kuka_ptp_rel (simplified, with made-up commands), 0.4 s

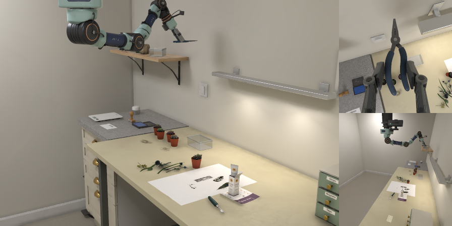R joints -51 74 62 -22 -106 -153, 496 487 618, 56 12 -82, 22 -98 0, 41. Torso joints 539. Base. Camera 255 -1862 757, 7 97 -24, 100 -8 0

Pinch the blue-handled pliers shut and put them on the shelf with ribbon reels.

PTP_REL {A1 -0.01, A2 -0.07, A3 0.11, A4 0.00, A5 -0.07, A6 -0.01}
GRIP(31.9)
SET_base({forward -23.7, left 112.5, turn_left 3.15})
